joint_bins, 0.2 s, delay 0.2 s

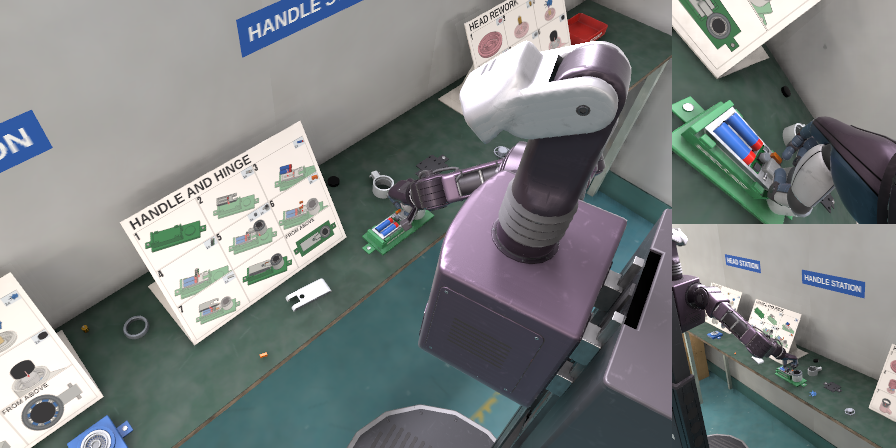R joints -14 61 -25 109 2 -58 66, 349 -385 48, -6 -24 -97, 95 -30 1, 6, tips 14 26 91, 15 53 92, 5 37 62, -8 33 54, -18 33 49. Torso joints 744. Base. Camera 23 395 1025, 35 -52 -78, -84 -55 0

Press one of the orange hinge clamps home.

127 128 128 129 128 128 129 24 128 125 128 128 131 128 128 128 128 128 128 128 128 128 128 128 128 128 128
